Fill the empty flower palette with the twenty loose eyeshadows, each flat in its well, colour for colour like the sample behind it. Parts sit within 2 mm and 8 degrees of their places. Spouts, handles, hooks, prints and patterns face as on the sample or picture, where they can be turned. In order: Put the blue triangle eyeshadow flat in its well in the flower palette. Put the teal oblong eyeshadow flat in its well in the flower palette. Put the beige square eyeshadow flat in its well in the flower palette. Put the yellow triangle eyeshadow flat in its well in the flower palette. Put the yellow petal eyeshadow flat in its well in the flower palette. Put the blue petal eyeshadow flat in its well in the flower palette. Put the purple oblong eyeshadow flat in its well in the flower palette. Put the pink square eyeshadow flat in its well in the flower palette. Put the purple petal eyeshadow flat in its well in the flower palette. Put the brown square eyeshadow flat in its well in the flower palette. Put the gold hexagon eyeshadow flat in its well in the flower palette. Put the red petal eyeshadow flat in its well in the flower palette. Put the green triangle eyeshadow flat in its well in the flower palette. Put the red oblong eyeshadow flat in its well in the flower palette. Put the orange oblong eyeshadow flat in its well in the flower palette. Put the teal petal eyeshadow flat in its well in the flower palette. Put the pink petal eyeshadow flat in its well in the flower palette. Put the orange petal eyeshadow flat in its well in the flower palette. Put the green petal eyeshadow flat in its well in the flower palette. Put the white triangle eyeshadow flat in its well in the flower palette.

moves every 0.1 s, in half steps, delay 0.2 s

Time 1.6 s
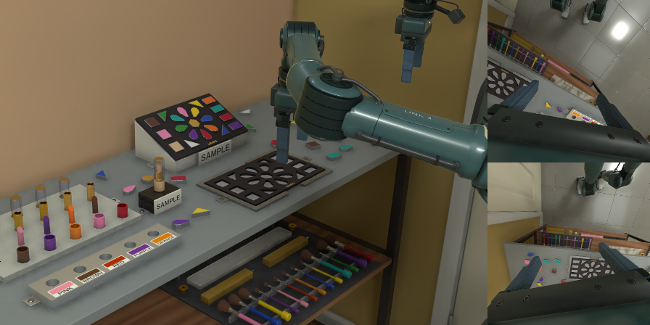C525 R601639669501600500464501407110e673592685 L532656596500600499464499407110e539605522

hold
R500494500 L500494500
R500480500e500482500 L500480500e500482500
R500464500e500464500 L500462500e500464500
R500452500e500452500 L500452500e500452500
R500452500e500452500 L500452500e500452500
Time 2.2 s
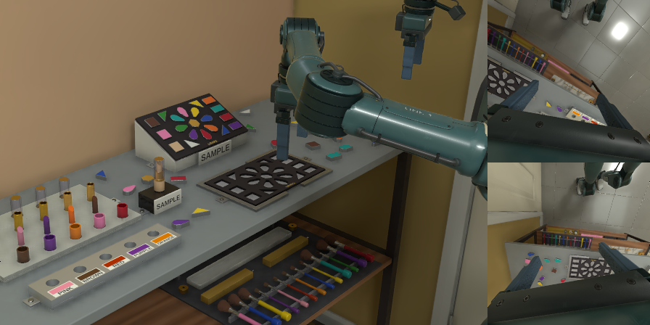C525 R601635669501600500464500407110e673588685 L532652596500600499464499407110e539601522

R500456500e500454500 L500456500e500454500
R500470500e500464502 L500470500e500464500
R500486500 L500488500
hold
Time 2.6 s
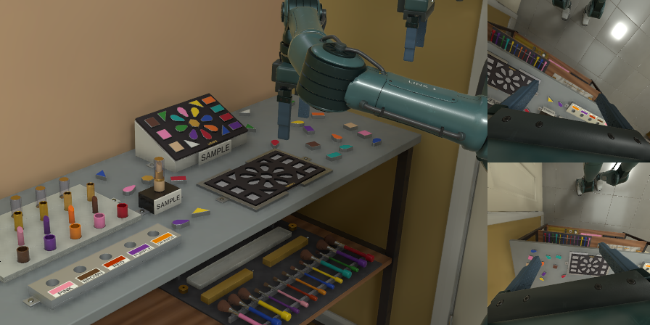C525 R601626669501600500464501407110e673579685 L532643596500600499464499407110e539592522

hold
hold
hold
B501500500
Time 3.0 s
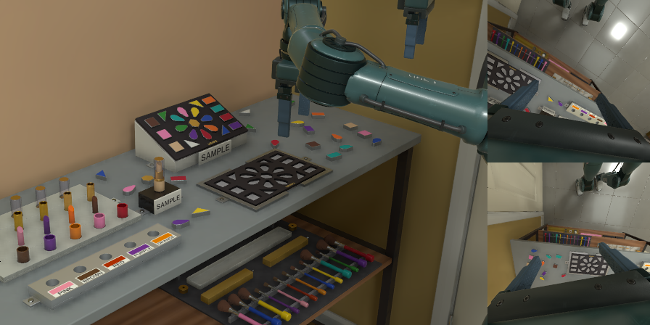C525 R601626669501600500464501407110e673579685 L532643596500600499464499407110e539592522

B506502503
B516504509
B528508516
B539511522
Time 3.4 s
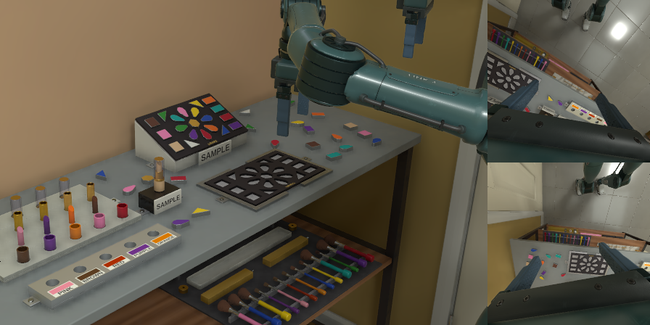C525 R595626668500600500465500406110e669579686 L528642594499600499466499406110e537591521

B548513526
B554515530
B560517534
B564519536
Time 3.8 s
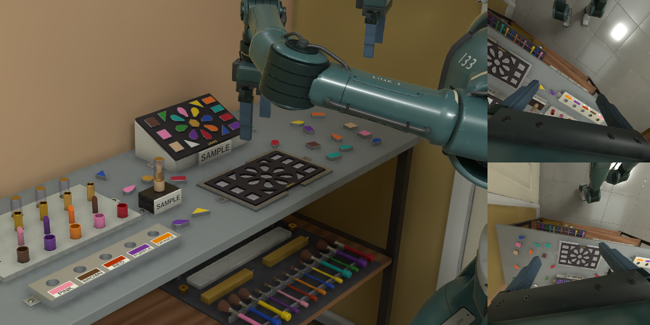C525 R565626666501600500473500404110e640579689 L503643587500600499473499404110e521591515

B566520537
B566520537
B565519537
B561517534
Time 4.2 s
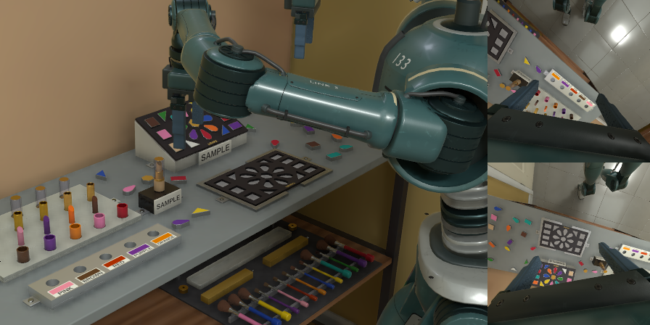C525 R530626659501600500482501402110e598579689 L476643574500600499483499402110e498591503

B555516531
B547513526
B538511522
B528508516
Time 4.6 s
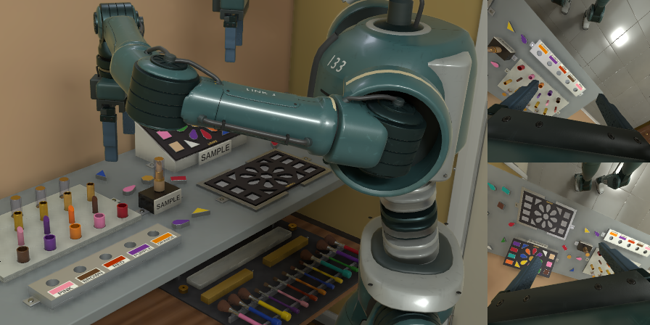C525 R496626650501600501491501400110e562578686 L450643560500600499492499400110e479591492

B517505510
hold
hold
B500500500
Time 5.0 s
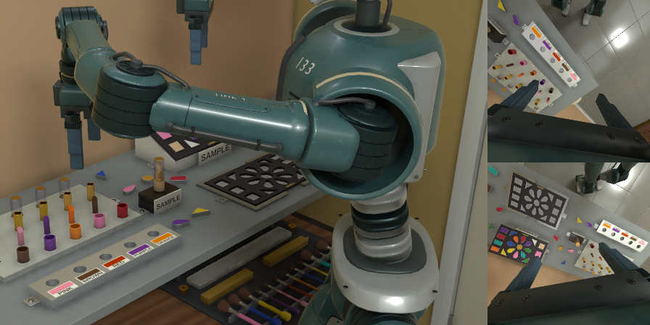C525 R484626645501600501495501400110e549578684 L442643555500600499495499400110e472591487

R500500502
R492500506500504502500
R487498519497512503500
R485498533494518507500
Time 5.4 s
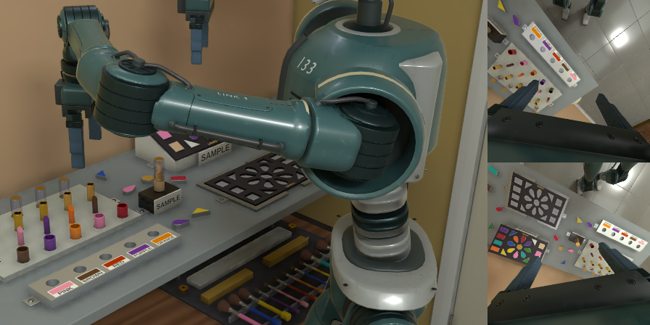C525 R484626646500600500493500400110e549579684 L442643555500600499495499400110e472591487

R477500548491526510500e517532513
R472502561489532512500e521540514
R469506571486538513500e519548513
R467516578483542510500e517560515
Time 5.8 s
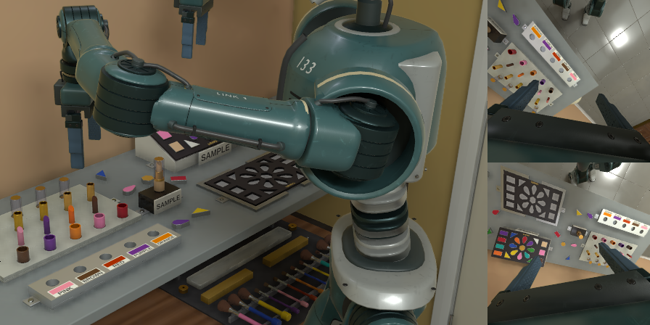C525 R480626655493600495476494403110e552585686 L442643555500600499495499400110e472591487

R466528584481544510500e505572514
R464542586482546508500e497580512
R461556581480548505500e485584509
R456572573479546501500e475586502
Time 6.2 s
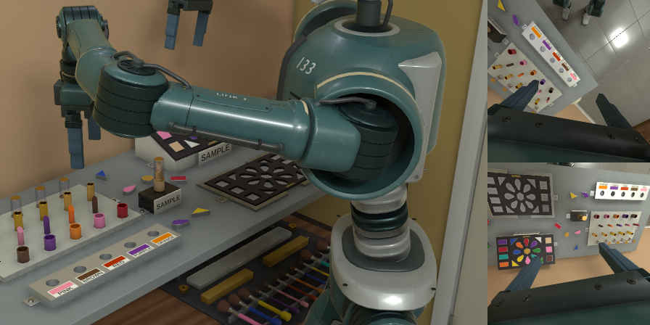C525 R473631672483597486449479417110e554600689 L442643555500600499495499400110e472591487

R452584560479544495500e460584496
R444590541482538491500e443576489
R437596521485534488500e430574482
R431592503489530485500e424564474
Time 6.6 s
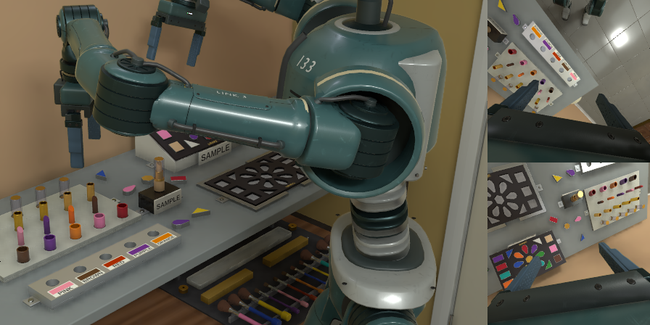C525 R464648685480595477425470441110e546617688 L442643555500600499495499400110e472592487

R427584485494524484500e415546470
R424572474498520483500e412530465
R424560466504516483500e409518460
R427544463510512484500e410510456
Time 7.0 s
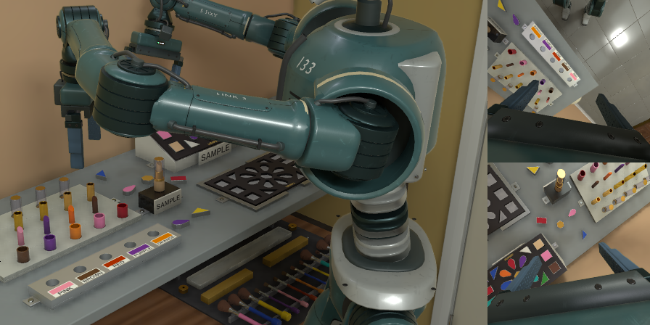C525 R449665683487596474413476457110e528628682 L442643555500600499495499400110e472591487

R429528461514508487500e415500453
R435512465518508488500e423488453
R442500470519506490500e430476457
R450492477518506492500
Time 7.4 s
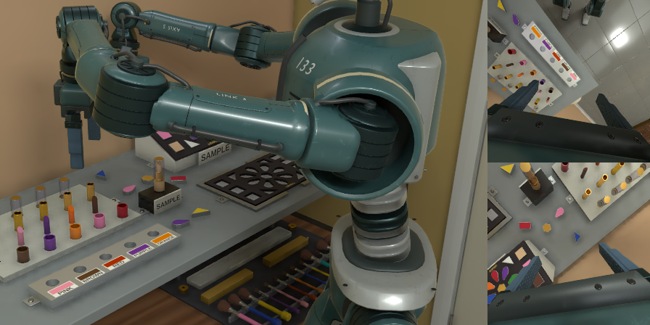C525 R433672675497599485408491463110e510628673 L442643555500600499495499400110e472591487

R457486481517504496500
R467484485517504498500
R475486492513504499500
R485490496509502498500
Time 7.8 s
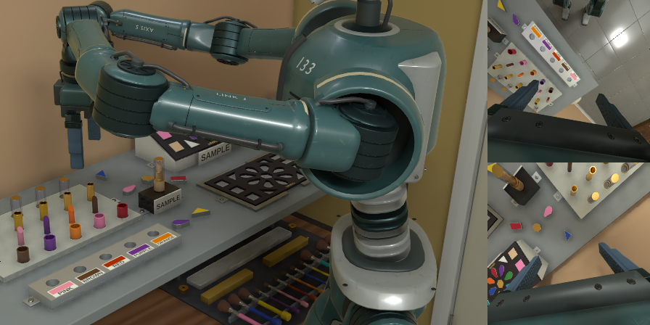C525 R425669672499600497406498465110e500623665 L442643555500600499495499400110e472591487

R492494498
hold
hold
R512508503500500500460
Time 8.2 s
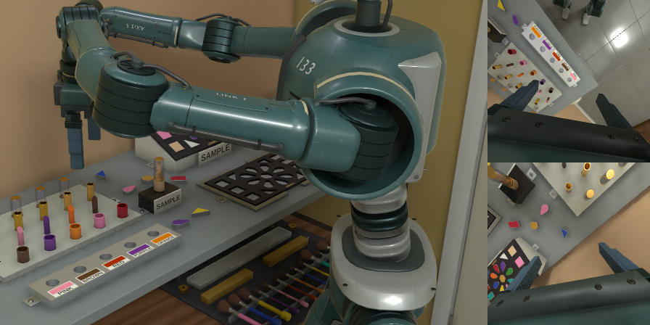C525 R423668671500600500406500466110e497622663 L442643555500600499495499400110e472591487

R521518505500500500460
R517536504500500500460
R506550501500500500460
R500562500500500500460
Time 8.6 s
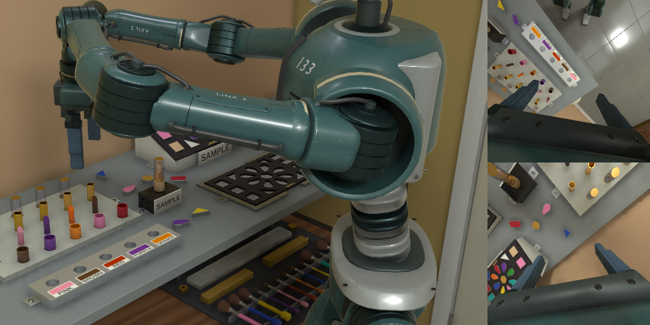C525 R426672672500600500406500466087e500625666 L442643555500600499495499400110e472591487

R500566500500500500460
R500568500500502500462
R500566500
R498566500
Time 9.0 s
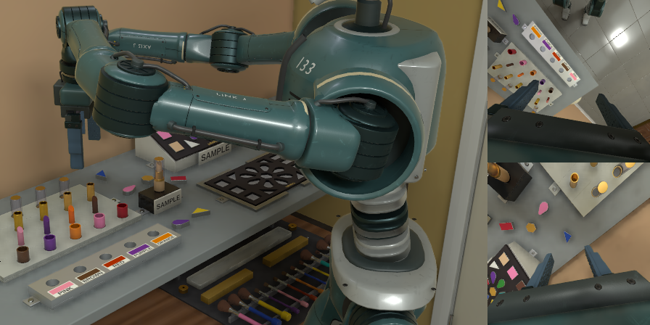C525 R426685672500600500406500466051e500629664 L442643555500600499495499400110e472591487

R500566500
R500562500
R500558500
R498542500
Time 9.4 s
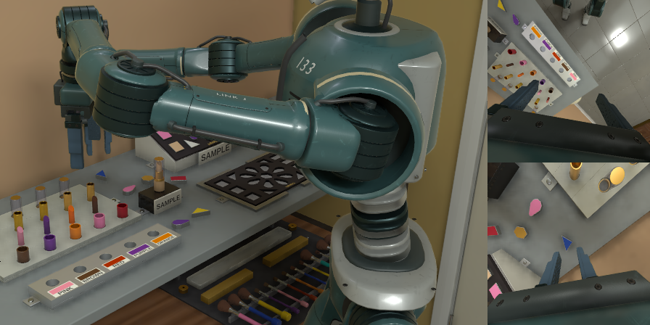C525 R426699672500600500406500466031e499634661 L442643555500600499495499400110e472591487

R500526500
R500512500
hold
hold
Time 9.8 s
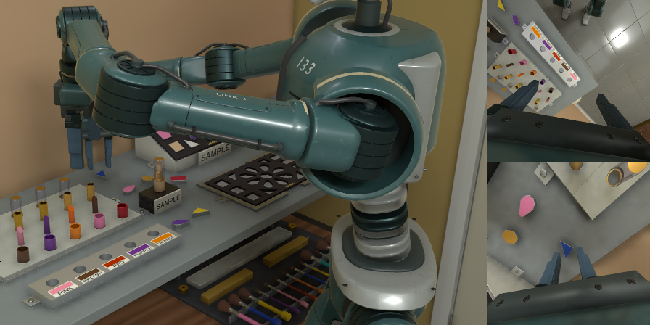C525 R426705672500600500406500466031e498636658 L442643555500600499495499400110e472591487

hold
R502516499
R503530497500498500497
R503526497
R498510500500500500497
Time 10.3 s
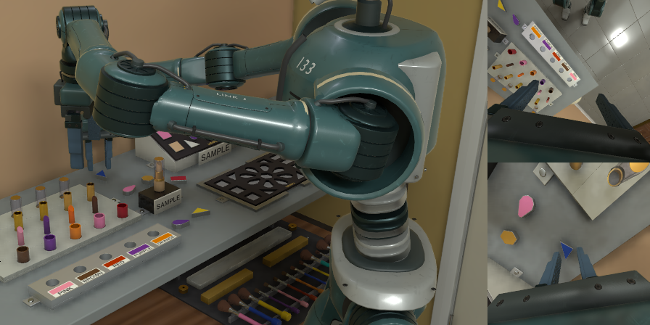C525 R426708672500600500406500466030e498637657 L442643555500600499495499400110e472591487

hold
R500500500500500500497
hold
R500500500500500500497
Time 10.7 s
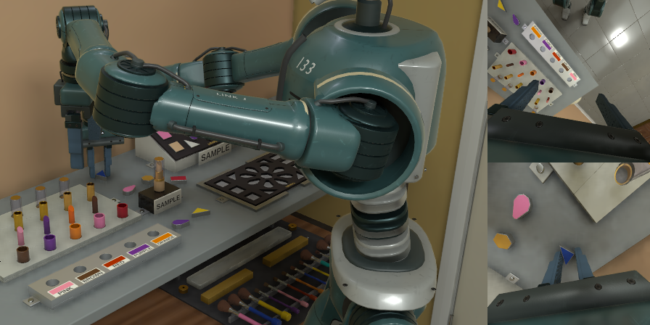C525 R426710671500600500406500466022e498637657 L442643555500600499495499400110e472591487

R500498500
R500486500
R502472500500502500500
R511470499500510500500
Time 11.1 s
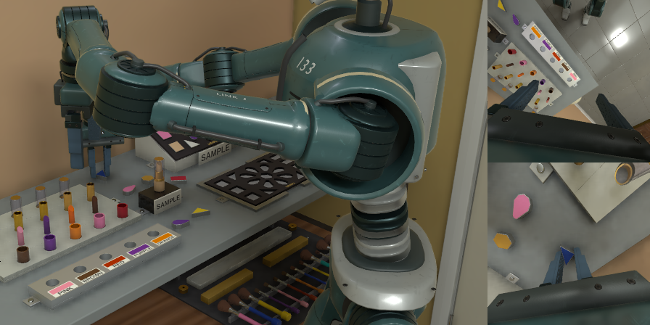C525 R426710671500600500406500465021e498637657 L442643555500600499495499400110e472591487

R524474494500520500500
R547482487500530500500
R565484482500534500500
R580484477500536500500
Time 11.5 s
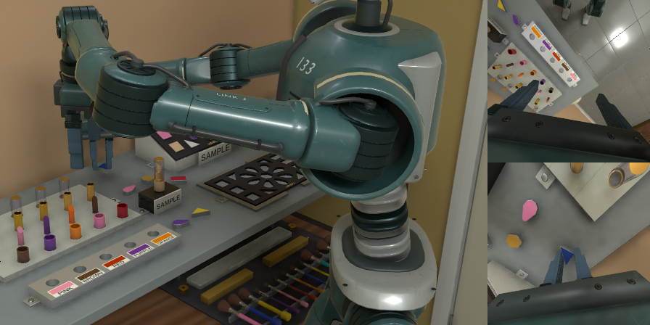C525 R430704670500600500403500475021e505637665 L442643555500600499495499400110e472591487

R587484475498536500500
R589486475498536500500
R587486475498536500500
R587492475499536498500
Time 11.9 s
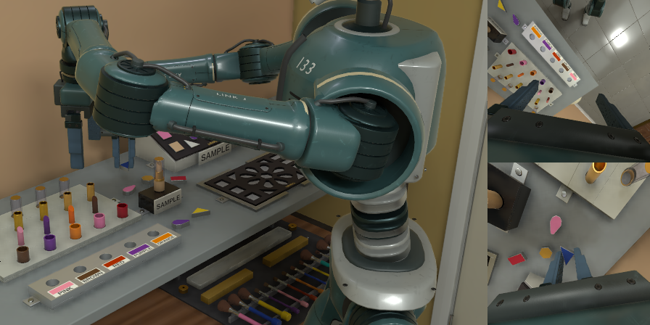C525 R446701666500600500400500500021e522636677 L442643555500600499495499400110e472592487

R587498475499536498500
R589502475498536500500
R587502475500534500500
R583510476500534498500
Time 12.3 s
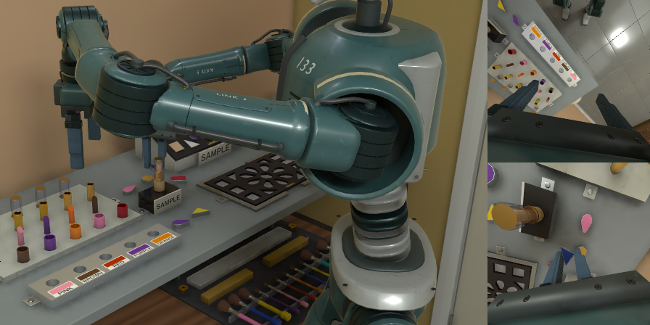C525 R464699660500600500403500526021e536630684 L442643555500600499495499400110e472592487

R576520478499536498500
R555526485498532500500
R534524490500534500500
R516516496500560500500
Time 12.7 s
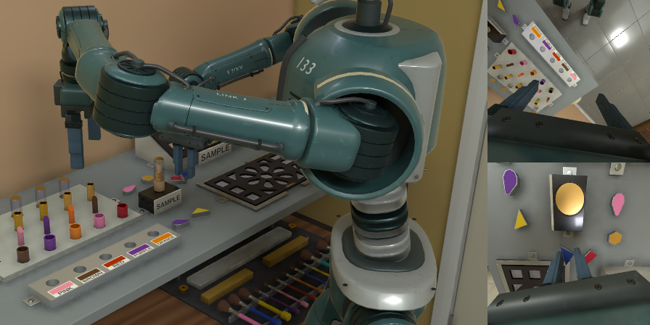C525 R481702655500600500413500549021e545624687 L442643555500600499495499400110e472592487

R504506499498592500500
R500500500498610500500
R500500500499614498500
R500500500500614498500
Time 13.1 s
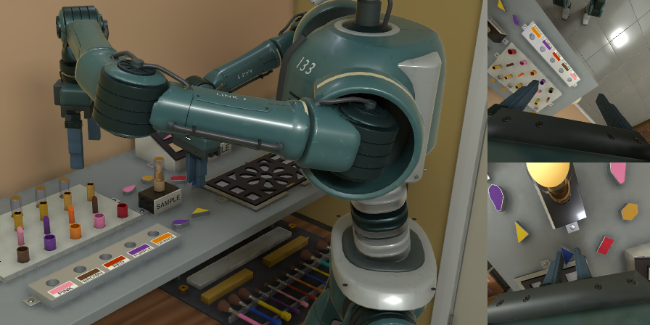C525 R484704654500600500447500585021e546624687 L442643555500600499495499400110e472591487

R500500500500614500500
R500500500500614500500
R500500500500614500500
R500500500500614500500
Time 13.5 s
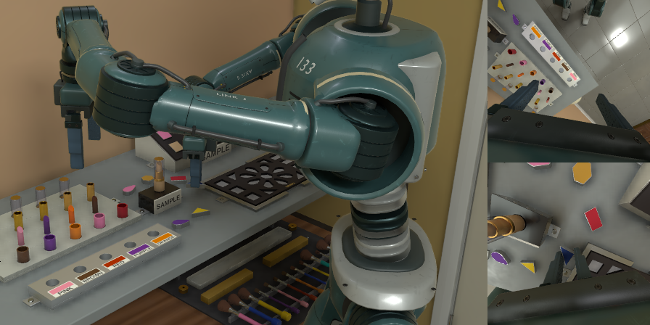C525 R484704654500600500526500596021e547625687 L442643555500600499495499400110e472591487

R498500500500614500500
R500500500498614500500
R500500500498606500500
R500500500500568500500
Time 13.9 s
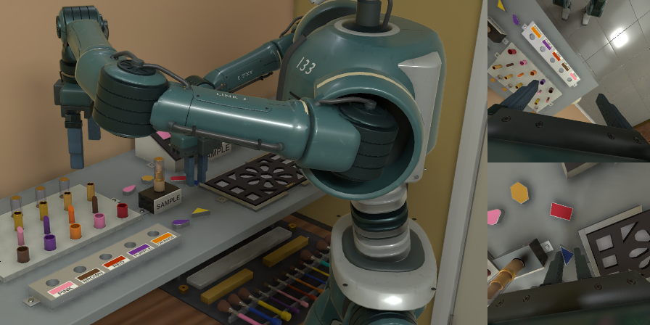C525 R484704654500600500593500537021e547626687 L442643555500600499495499400110e472591487

Re496494501
R500500500500504500500
hold
hold
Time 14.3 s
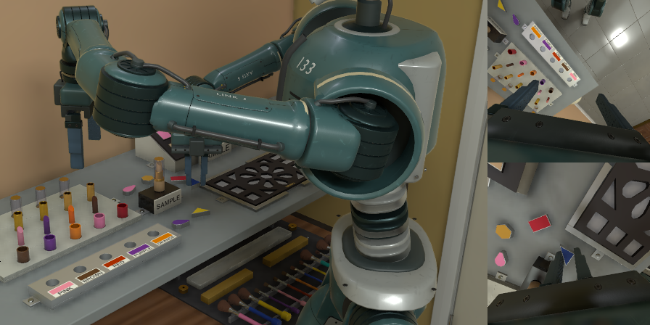C525 R484704654500600500600500508021e547625687 L442643555500600499495499400110e472591487

R500500500500500500500
B494497500
B484492500
B471486500
B461481500
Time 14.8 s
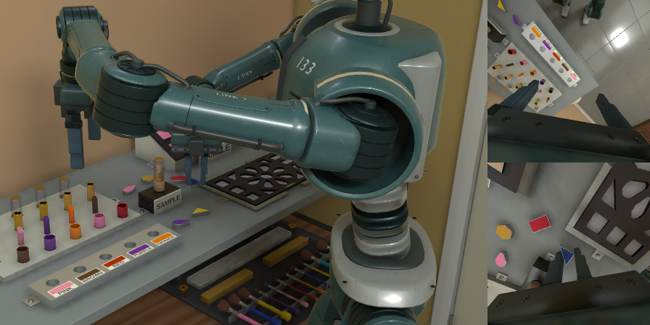C525 R485705655500600500600500508021e549625688 L443643555500600499495499400110e475591488

B452477500
B445474500
B441472500
B440471500
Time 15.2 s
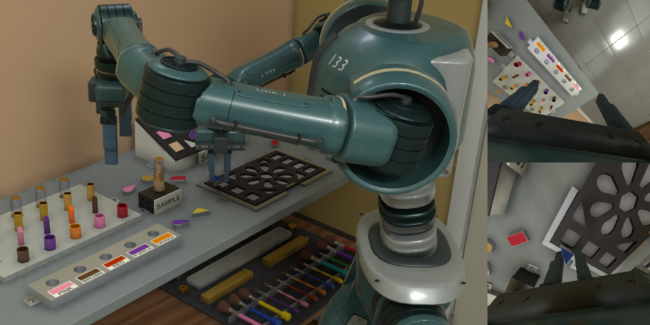C525 R503704662500600500600500508021e569625696 L461643563500600499495499400110e494591496

B441471500
R500500500 B445473500
B451476500
B459480500
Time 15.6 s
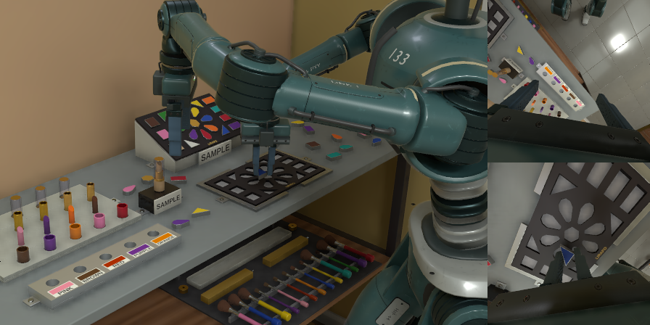C525 R529704673500600500600500508021e594625707 L487643574500600499495499400110e520591507

B469485500
B480490500
hold
hold
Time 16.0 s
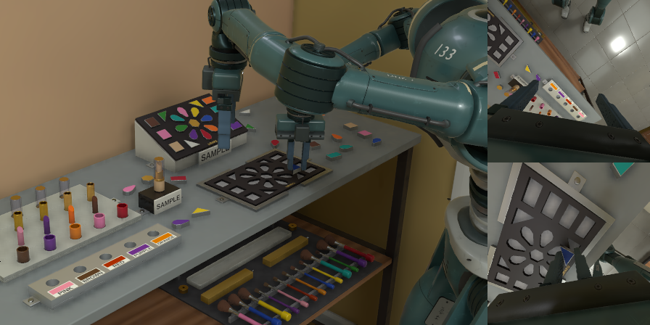C525 R546704680500600500600500508021e608625713 L504642581500600499495499400110e534591513

hold
hold
hold
hold
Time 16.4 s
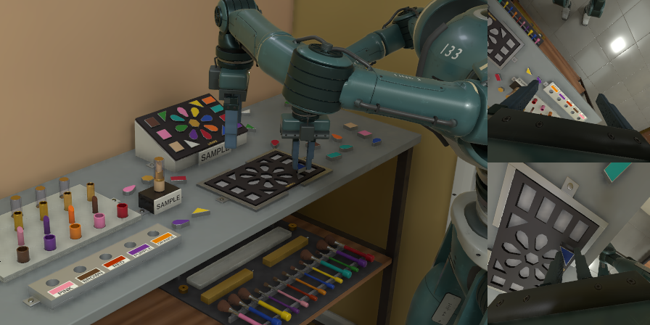C525 R545704680500600500600500508021e608625713 L503643581500600499495499400110e534591513

hold
hold
hold
R502508499
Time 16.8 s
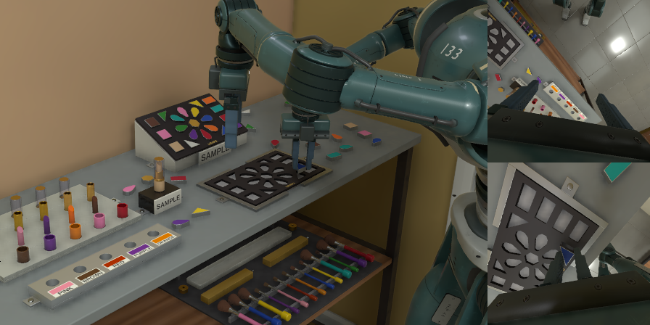C525 R546704680500600500600500508021e608625713 L504643581500600499495499400110e534591513

R504516499
hold
hold
hold
R500502498
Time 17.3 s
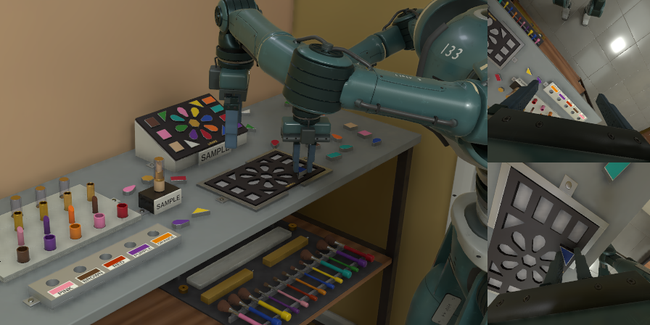C525 R546706680500600500600500508021e609625713 L504643581500600499495499400110e534591513

R500504500
R500506500
R500508500
R500510500
R500510500
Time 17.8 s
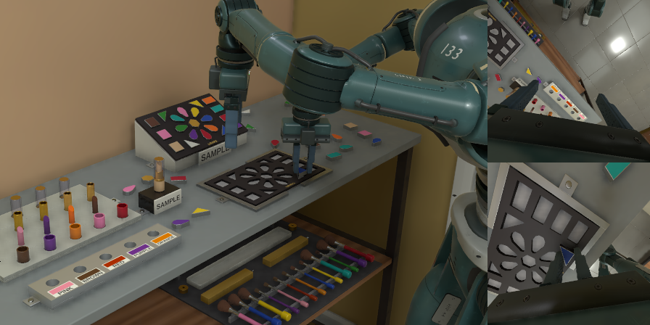C525 R546707680500600500600500508021e608626713 L504643581500600499495499400110e534591513

hold
hold
hold
R500500500500500500504
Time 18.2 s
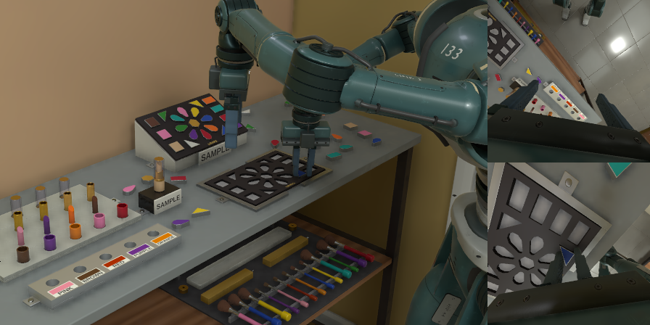C525 R546709680500600500600500508021e608627713 L504643581500600499495499400110e534591513

hold
hold
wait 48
R500492500
R501482502500498500521
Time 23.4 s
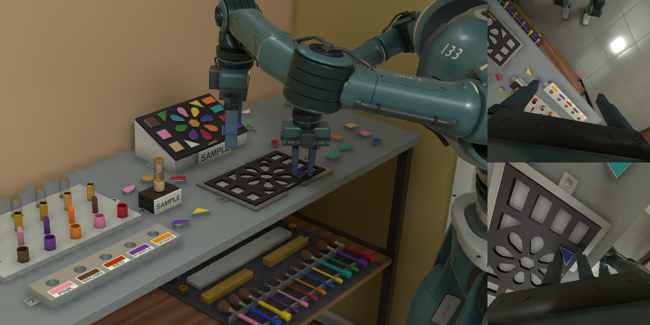C525 R546709680500600500600500508025e608627713 L504643581500600499495499400110e534591513

R508476510500490500500
R517476523500480500500
R534478546500472500500
R547482568500468500500
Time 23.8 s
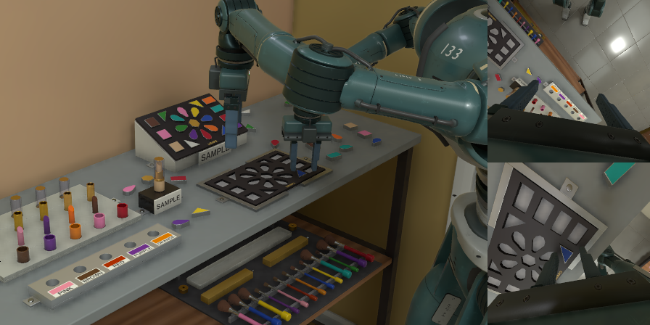C525 R549704683500600500598500518046e610622714 L504643581500600499495499400110e534591513

R557490583500466500500
R561498586500468500500
R561504586500466500500
R556510580500466500500
